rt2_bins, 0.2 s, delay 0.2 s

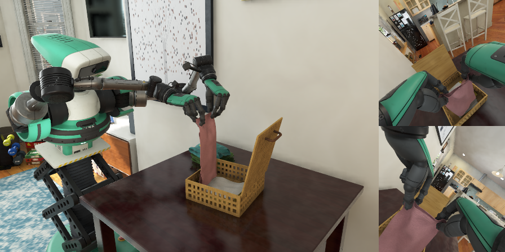R 624 168 1030, 48 12 -87, 86 10 50, 0, tips 14 39 125, 25 49 125, 7 52 126, -10 43 56, -22 41 51. L 612 261 1034, 0 -21 -98, -99 10 -2, 0, tips 17 -38 124, 25 -52 126, 3 -44 124, -10 -43 56, -22 -42 51. Camera 1264 -603 1352, -63 71 -32, 75 66 -3

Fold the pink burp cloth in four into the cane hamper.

0 134 129 124 127 127 128 255 128 128 128 128 128 128 128 128 128 128 128 128 128 128 128 133 128 123 128 125 129 255 128 128 128 128 128 128 128 128 128 128 128 128 128 128 128
